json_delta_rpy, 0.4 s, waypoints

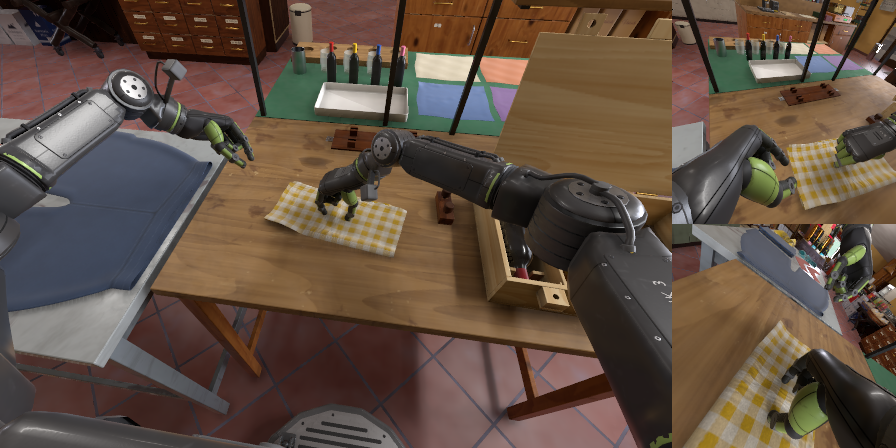R 555 78 15, -1 1 -100, 18 98 0, 27, tips 15 18 124, 15 75 126, 6 44 75, -10 40 66, -21 39 60. L 580 279 133, -25 -63 -73, -97 14 21, 8, tips 15 -30 124, 15 -63 125, 6 -43 74, -10 -40 66, -21 -39 59. Base. Head 8 50. Camera 99 13 529, 63 9 -77, 14 -99 0

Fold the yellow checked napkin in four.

{"right": {"position": {"x": -0.8, "y": -1.4, "z": -5.6}, "rotation": {"roll": -0.5, "pitch": 0.1, "yaw": -0.6}, "grip": 0.26, "thumb": {"thumb_x": 0.1, "thumb_y": -2.2, "thumb_z": -0.1}, "index": {"index_x": -0.2, "index_y": -8.9, "index_z": 0.1}, "middle": {"middle_x": -0.1, "middle_y": -0.8, "middle_z": -0.3}, "ring": {"ring_x": -0.1, "ring_y": -0.1, "ring_z": 0.0}, "little": {"little_x": 0.4, "little_y": 0.0, "little_z": 0.0}}, "left": {"position": {"x": 0.4, "y": -0.1, "z": -0.1}, "thumb": {"thumb_x": 0.6, "thumb_y": 0.7, "thumb_z": -0.3}, "index": {"index_x": -0.7, "index_y": 0.2, "index_z": 0.3}, "middle": {"middle_x": -0.1, "middle_y": -0.2, "middle_z": -0.4}, "ring": {"ring_x": -0.1, "ring_y": -0.3, "ring_z": -0.6}, "little": {"little_x": 0.5, "little_y": -0.2, "little_z": 0.0}}, "head": {"pan": 0.1, "tilt": 0.0}}
